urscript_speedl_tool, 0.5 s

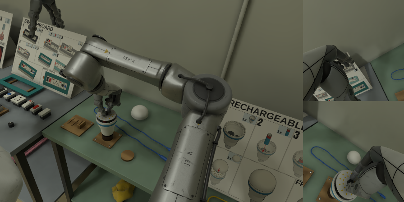R -121 511 618, -3 100 -3, 56 4 83, 2, tips 16 38 134, 17 64 135, 7 47 74, -11 44 66. L -328 275 742, 0 100 0, -37 0 -93, 104, tips 9 10 133, 25 -112 135, 6 -113 135, -11 -113 131. Base. Camera 651, 5 59 80, 100 -8 0

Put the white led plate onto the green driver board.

speedl(in_tool([0.000, 0.001, 0.026, -0.01, 0.00, 0.04]), a=5) # right
rq_move(244) # right
set_thumb([-0.001, -0.013, 0.002]) # right
set_index([0.000, 0.008, 0.002]) # right
set_middle([0.000, 0.000, 0.000]) # right
set_ring([0.000, 0.000, 0.000]) # right
speedl(in_tool([0.000, 0.000, 0.000, 0.00, 0.00, 0.00]), a=5) # left
rq_move(0) # left
set_thumb([0.000, 0.000, 0.000]) # left
set_index([0.000, 0.000, 0.000]) # left
set_middle([0.000, 0.000, 0.000]) # left
set_ring([0.000, 0.000, 0.000]) # left
set_base([0.000, 0.000, 0.000])
